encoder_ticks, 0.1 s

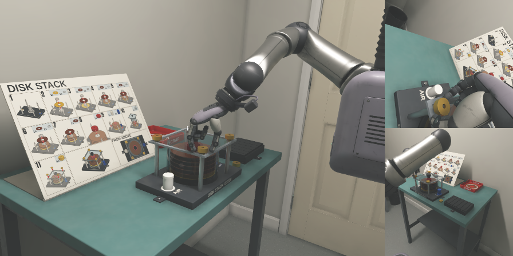R joints 121 21 69 122 73 54 -102, 401 106 137, 0 0 -100, 84 55 0, 19, tips 13 18 104, 13 61 105, 5 37 62, -9 34 55. Torso joints 767. Base. Camera 33 727 388, 52 -81 -27, -83 -55 5
3426,2286,2834,3433,2873,2659,884,19,13,18,104,13,61,105,5,37,62,-9,34,55,767,0,0,2048

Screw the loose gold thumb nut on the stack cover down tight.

3427,2285,2835,3433,2872,2660,885,16,13,21,104,13,57,105,5,36,61,-9,34,55,767,0,0,2048
